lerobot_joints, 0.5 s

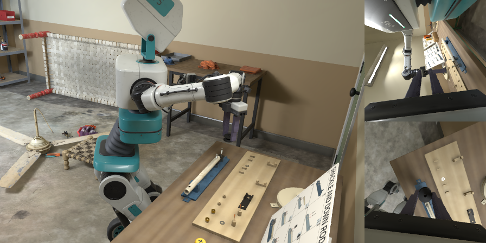R joints 118 45 -110 113 -73 81 41, 417 -186 133, 2 2 -100, 37 -93 -1, 43. L joints 8 2 12 135 -82 95 53, 318 38 245, 5 -100 0, 0 0 -100, 24. Torso joints 297. Base. Camera -31 -1369 701, 18 91 -38, 98 -17 6
{"right_j1.pos": 117.7, "right_j2.pos": 45.0, "right_j3.pos": -110.5, "right_j4.pos": 112.5, "right_j5.pos": -72.8, "right_j6.pos": 81.3, "right_j7.pos": 41.4, "right_grip.pos": 34, "left_j1.pos": 7.9, "left_j2.pos": 2.5, "left_j3.pos": 11.5, "left_j4.pos": 134.7, "left_j5.pos": -82.3, "left_j6.pos": 94.6, "left_j7.pos": 53.2, "left_grip.pos": 19, "t1.pos": 296.9, "forward.pos": 0.0, "left.pos": 0.0, "turn_left.pos": 0.0}

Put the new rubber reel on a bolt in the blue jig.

{"right_j1.pos": 113.8, "right_j2.pos": 46.7, "right_j3.pos": -110.4, "right_j4.pos": 118.4, "right_j5.pos": -77.1, "right_j6.pos": 79.0, "right_j7.pos": 15.5, "right_grip.pos": 29, "left_j1.pos": 8.0, "left_j2.pos": 2.5, "left_j3.pos": 11.6, "left_j4.pos": 134.8, "left_j5.pos": -82.3, "left_j6.pos": 94.5, "left_j7.pos": 53.4, "left_grip.pos": 19, "t1.pos": 296.1, "forward.pos": -0.1, "left.pos": 0.0, "turn_left.pos": 0.0}
